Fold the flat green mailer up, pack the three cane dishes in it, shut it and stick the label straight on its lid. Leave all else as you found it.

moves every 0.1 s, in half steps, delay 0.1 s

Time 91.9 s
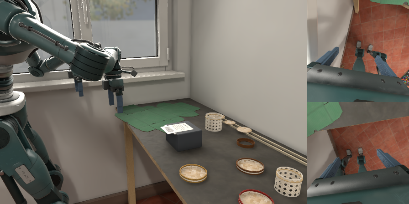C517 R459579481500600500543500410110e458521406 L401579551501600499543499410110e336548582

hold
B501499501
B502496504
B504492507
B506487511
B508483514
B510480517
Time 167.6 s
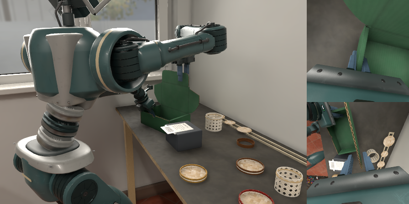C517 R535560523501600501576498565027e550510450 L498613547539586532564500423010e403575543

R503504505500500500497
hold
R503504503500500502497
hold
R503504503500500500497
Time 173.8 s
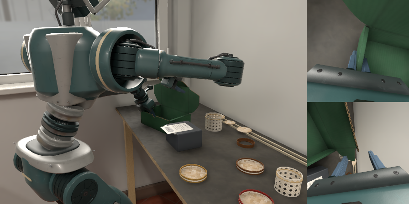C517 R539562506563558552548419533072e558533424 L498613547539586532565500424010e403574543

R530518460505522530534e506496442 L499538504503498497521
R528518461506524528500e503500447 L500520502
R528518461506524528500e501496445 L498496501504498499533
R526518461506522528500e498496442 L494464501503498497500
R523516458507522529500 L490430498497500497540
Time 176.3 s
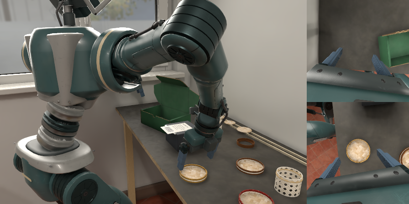C517 R531604415486596526587500550110e517504347 L481587573528596505527498404090e394555557

R500502502
R496526509
R490552514
R493556511
R497544505
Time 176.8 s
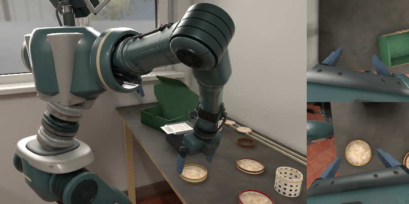C517 R530611417485596526587500550110e524508351 L481587573528596505527498404090e394555557

R500526500 L500500500
R500510500
hold
R500500500500500500497
hold
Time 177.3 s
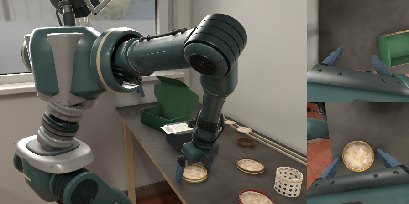C517 R530616417485596525587500550109e527510352 L481587573528596505527498404090e394555557

R500500500500502500497
hold
R500500500500500500497
hold
R500500500500500500497
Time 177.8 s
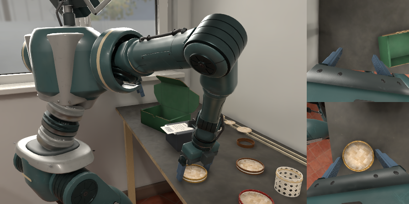C517 R530616417485596525587500550101e527510352 L481587573528596505527498404090e394555557

hold
R500500500500500500497
hold
R500500500500500500497
hold
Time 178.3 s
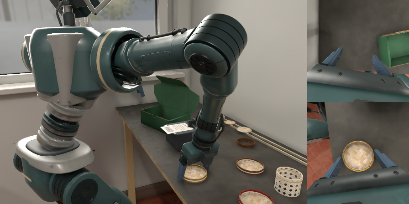C517 R530616417485596525587500550092e527510352 L481587573528596505527498404090e394555557

R500500500500500500497
hold
R500500500500500500497
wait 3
R506466508500502500500
R514430518500506500500e462480476
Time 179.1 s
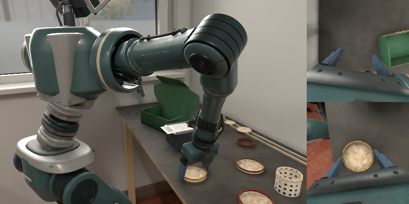C517 R530615417485596525587501549089e525509351 L481587573528596505527498404090e394555557

R523416530500512500500e466490479
R530416546502518500500
R530426565502524500500
R524442580500530500500
R514466588500534500500
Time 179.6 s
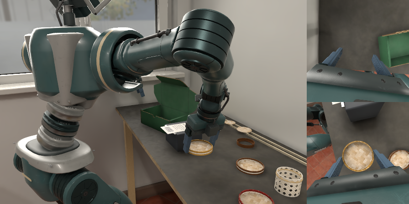C517 R537594430490596528594500534089e525510351 L481587573528596505527498404090e394555557

R506488592502536500500
R498498594502536500500
R494500593500538500500
R487500589500538500500
R481500586501538502500
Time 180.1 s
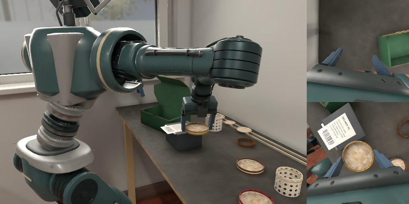C517 R537591455501596529600499501089e545523369 L481587573528596506527498404090e394555557

R476500583501540502500
R472500582500538500500
R472500582500538500500e540540615
R476500583500538500500e529534618
R480500584500538500500
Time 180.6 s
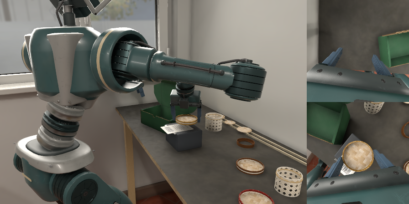C517 R531591478511596527594499465089e557536399 L481587573528596506527498404090e394555557

R479500586502538500500
R479500587502536500500
R474500590500536500500
R463502592500532500500
R453504593502526500500
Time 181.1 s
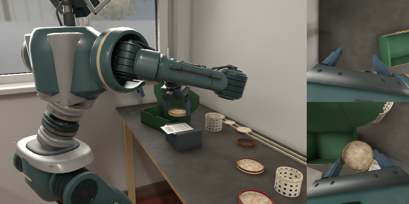C517 R525591503520596522575499434089e554544433 L481587573528596506527498404090e394555557

R448510588502522500500e457512609
R451522577500516500500
R467546552500510500500
R484568525
R491578512
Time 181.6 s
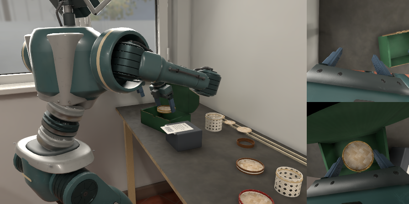C517 R514599523524596518563499423089e544550453 L481587573528596505527498404090e394555557

R494576509
R497558505
R500536502502500500516e497510497
R500516500
R500504500
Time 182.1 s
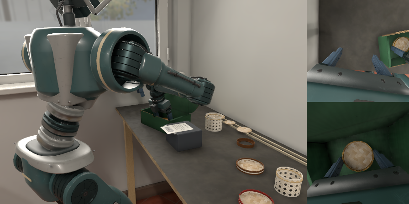C517 R512615524523595519564500423095e541555453 L481587573528596505527498404090e394555557

hold
hold
hold
R499456494
R501414488500500500504
R502398484
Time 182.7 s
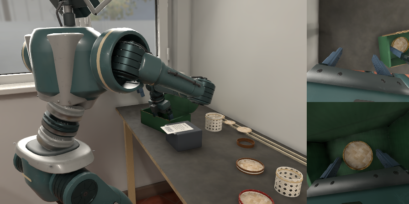C517 R512608524523595519564500423105e543552452 L481587573528596505527497404090e394555557

R506410477e523458491
R528440453e534466461
R548472431
R558488421
R559494418
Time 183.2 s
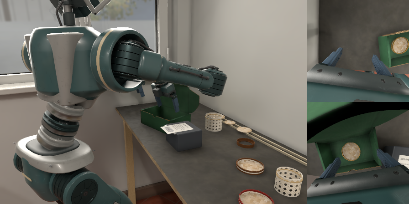C517 R520591511523595520564500423109e553545438 L481587573528596505527497404090e394555557

R559498418
R559500418
R559502420
R559504420e506472392
R559504418e498466390
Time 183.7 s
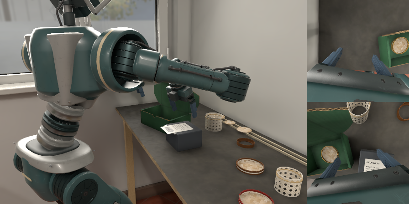C517 R536591488523595519564500423109e557540408 L481587573528596505527497404090e394555557

R559502420e489464392
R559504420
R559504418
R559504420
R559504420
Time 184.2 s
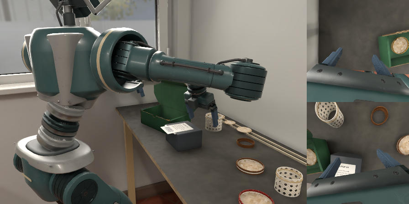C517 R552592465523595519564500423109e551529379 L481587573528596505527497404090e394555557

R561502418
R561502418
R557506419
R559510420
R555522427
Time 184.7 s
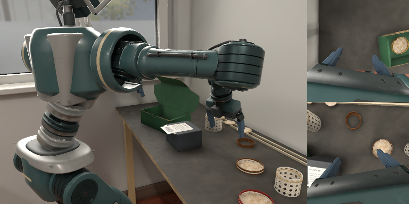C517 R568593442523595519564500423109e538517361 L481587573528596505527497404090e394555557

R549534432e475486475
R547548435
R540550444
R523534466
R507510489
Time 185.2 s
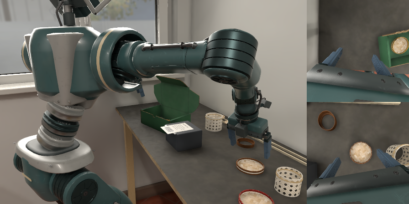C517 R580603425523596519564500423109e535515358 L481587573528596505527498404090e394555557

hold
hold
hold
hold
R499526504
R497554505
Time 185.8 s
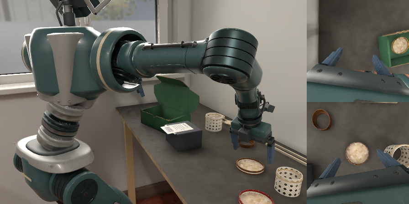C517 R580606425523596519564500423109e536516359 L481587573528596505527498404090e394555557

R495558505
R497544503
R500524502
hold
hold
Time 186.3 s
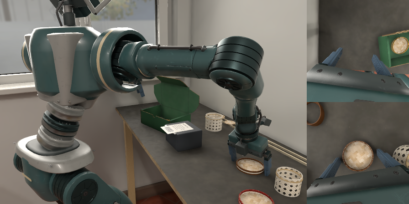C517 R580616426523596519564500423109e539519362 L481587573528596505527498404090e394555557

R498498500500500500497
hold
hold
R500500498500500500497
hold
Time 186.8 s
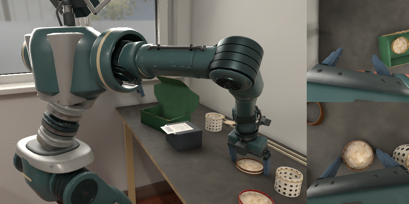C517 R580616425523595519564500423103e539519362 L481587573528596505527498404090e394555557

R500500500500500500497
hold
R500500500500500500497
hold
R500500500500500500497
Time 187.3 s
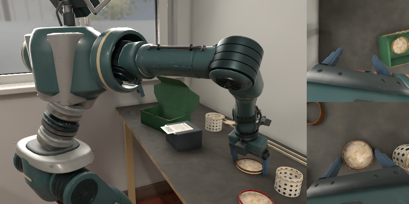C517 R580616425523595519564500423097e539519362 L481587573528596505527498404090e394555557

hold
R500500500500500500497
hold
R500500500500500500497
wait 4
R496464507500500500497
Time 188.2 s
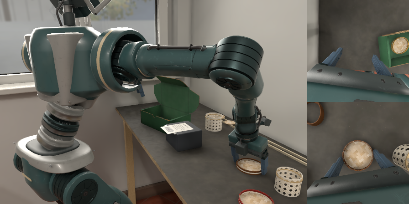C517 R580616425523595519564500423090e539519362 L481587573528596505527498404090e394555557

R490428516
R479412528
R471414542
R461426558
R450446570
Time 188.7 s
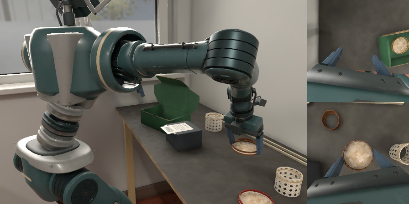C517 R574596433523595519564500423090e536515359 L481587573528596505527498404090e394555557

R444470579
R440492584
R440500588
R440502588
R438500588
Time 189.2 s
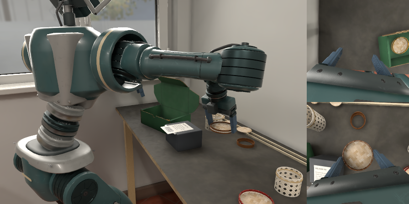C517 R559591456523595519564500423090e549527375 L481587573528596505527498404090e394555557

R438500586e542542597
R438500588
R440500588
R440502586
R440500586
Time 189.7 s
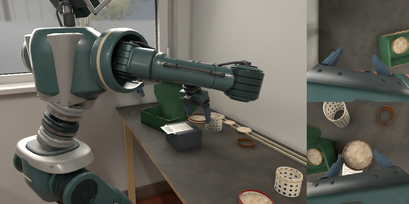C517 R542591481523595519564500423090e557538404 L481587573528596505527498404090e394555557

R438500586
R438502588
R440502586e479516612
R440502588e472512608
R440504586e465510603
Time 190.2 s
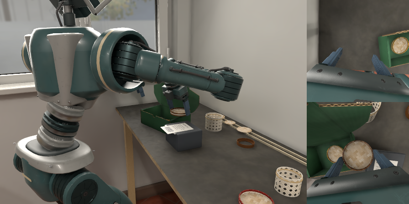C517 R525591505523595519564500423090e553545436 L481587573528596506527498404090e394555557

R443510583e459510593
R455530565
R471554544
R483570527
R490574514
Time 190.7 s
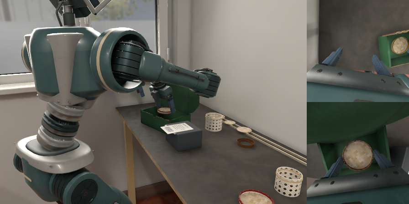C517 R513600523523595519564500423090e543551453 L481587573528596506527498404090e394555557

R496558507
R500536502500500500515
R500518500
hold
hold
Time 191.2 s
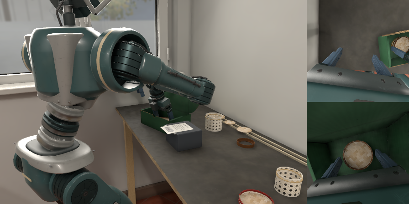C517 R512612524523595519564500423105e541555453 L481587573528596505527498404090e394555557

hold
hold
R500454492e513476499
R500412484500498500505e523458497
R508408467e529458484
R515428448500498502500
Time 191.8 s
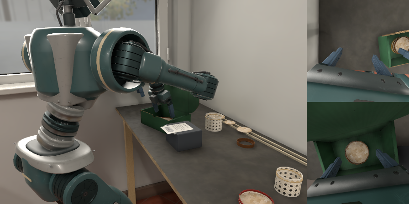C517 R513597520523595519564500424109e546548451 L481587573528596505527497404090e394555557

R526456426500496502500
R537482408500496500500
R541496401498496500500
R542498401498496500500
R546498404500494500500e524476382
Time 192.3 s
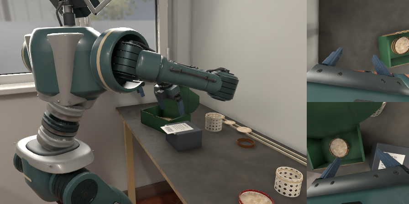C517 R522591496522595520567500426110e556545426 L481587573528596505527497404090e394555557

R549500407500494500500e516468376
R555502408498496500500e504464373
R558502413498496500500
R560502414500494500500
R559504409500494500500
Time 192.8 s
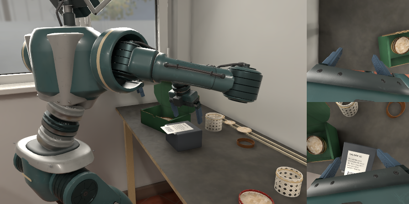C517 R537591471521595521571500430110e555534390 L481587573528596505527497404090e394555557

R553502408500496500500
R546502404498496500500
R539502400498496500500
R533504397500496500500
R529504398500496500500e413434417
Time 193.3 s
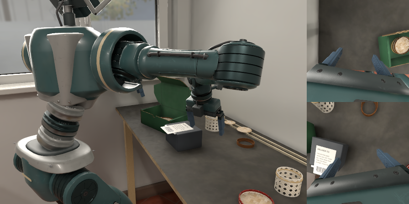C517 R549592444519596522575500433110e537516360 L481587573528596505527497404090e394555557

R527502397500496498500e409440433
R529502398500496498500e412444448
R527504396498496500500e418446464
R527504396498494500500e428452476
R527502396498494500500e434462482
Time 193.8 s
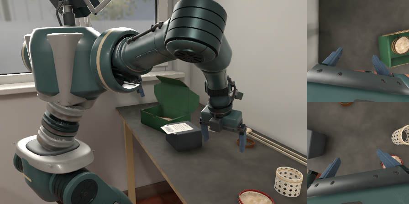C517 R556592415519595523577500437110e514501347 L481587573528596505527497404090e394555557

R527504397500494500500e442476484
R527508397500494500500e452490486
R529520404498494500500e466506486
R528534412498494500500
R528548420
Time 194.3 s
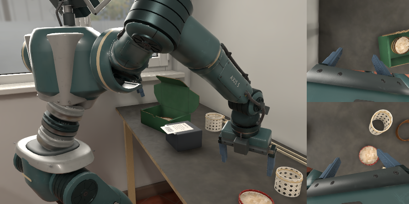C517 R563597388518595524580500441110e502500343 L481587573528596505527497404090e394555557

R527552430498496500500
R516534459498496500500
hold
R500500500
hold
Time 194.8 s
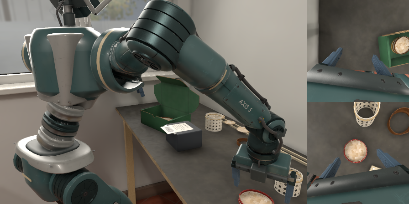C517 R567604378517596524582500442110e504505342 L481587573528596505527497404090e394555557

R500504502
R499526514
R498550526
R499556520
R499544506
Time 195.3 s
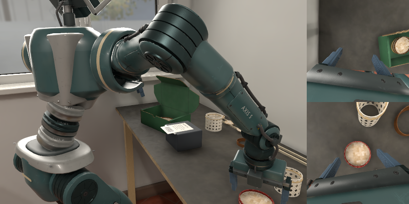C517 R567613382517596524582500442110e511507344 L481587573528596505527498404090e394555557

R498524500
hold
hold
R500500500500500500497
R500500500
hold
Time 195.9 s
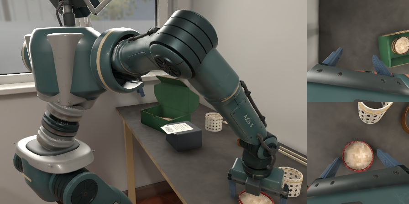C517 R566616382517596524582500442106e512509344 L481587573528596505527498404090e394555557

R500500500500500500497
R500500500
R500500500500500500497
hold
R500500500500500500497
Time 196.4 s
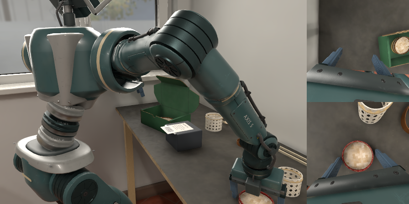C517 R566616382517596524582500442101e512509344 L481587573528596505527498404090e394555557

hold
R500500500500500500497
hold
R500500500500500500497
hold
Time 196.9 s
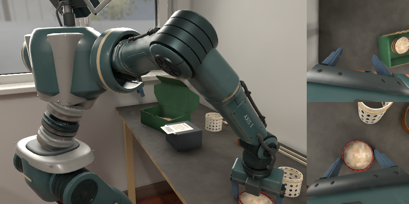C517 R566616382517596524582500442091e512509344 L481587573528596505527498404090e394555557

R500500500500500500497
hold
R500500500500500500497
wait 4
R498466508
R494430517
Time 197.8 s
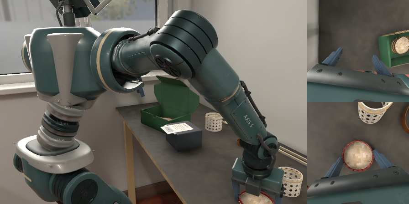C517 R566615382517596524582500442089e511507344 L481587573528596505527498404090e394555557

R485416529500502500500
R481416545500504500500e464464497
R479426563502504500500
R477444577502504500500
R478468589500506500500
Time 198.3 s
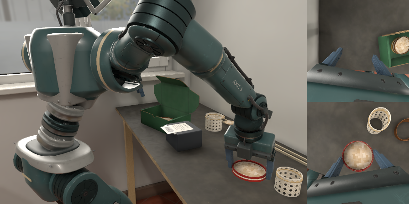C517 R562593395518595524580500440089e504498344 L481587573528596506527498404090e394555557

R478488598500506500500
R478500600501506502500e560524517
R475502601501506502500e568540518
R475500601502506500500e572546526
R472500598
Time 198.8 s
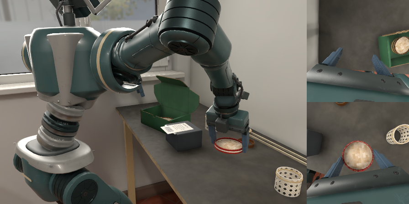C517 R556591422519596522577500436089e521504350 L481587573528596506527498404090e394555557

R468500599500504500500
R466500597500506500500
R462500598502506500500
R460500595502506500500
R460500595500506500500
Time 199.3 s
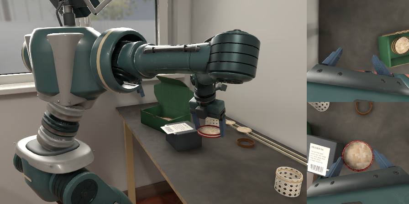C517 R547591449520595522574500432089e544522367 L481587573528596506527498404090e394555557

R462500598500506500500
R462500598502504500500
R462500596502504500500e536554622
R460500595500506502500
R460500595
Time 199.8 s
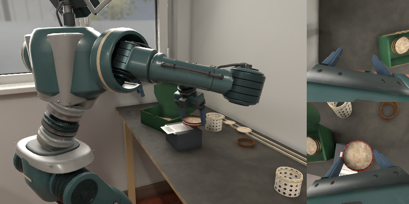C517 R537591476522595521570500428089e556539400 L481587573528596506527498404090e394555557

R460500595500504500500
R460500595500506500500
R459500593
R455500594502504500500e476512609
R450502589502504500500
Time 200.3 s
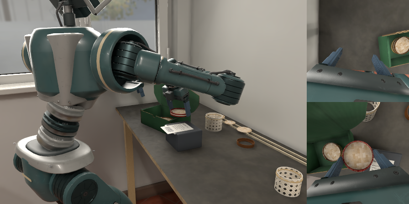C517 R526591502522596519566500425089e553547433 L481587573528596506527498404090e394555557

R446506586502504500500
R452522573
R461538560
R474556539500500500500
R487566519
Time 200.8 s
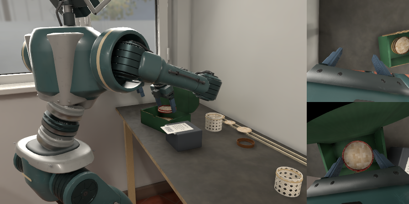C517 R513598523523596519564500423089e543552452 L481587573528596505527498404090e394555557

R496554509
R499536504502500500516e496508499
R500516500e503500497
hold
hold
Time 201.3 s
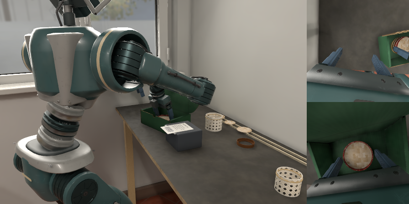C517 R512608524523595519564500423105e542555452 L481587573528596505527498404090e394555557

hold
hold
R495462495 L521490513499508496500
R487426487498500500500 L543478525500518490500
R480430464495500505500 L551472529501520488500
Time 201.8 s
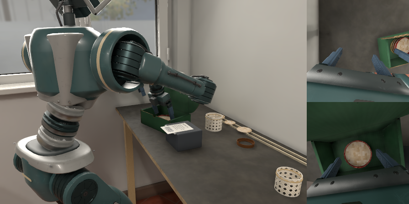C517 R511600523523595519564500423105e543552453 L486585576532595503521497402090e398554557

R474456444491500512500 L549474528500520490500
R473484432488500516500 L549474528500520490500
R473510432486500515500 L545476527501518488500
R484524457490500508500 L527486517502512492500
R494528484e503508488
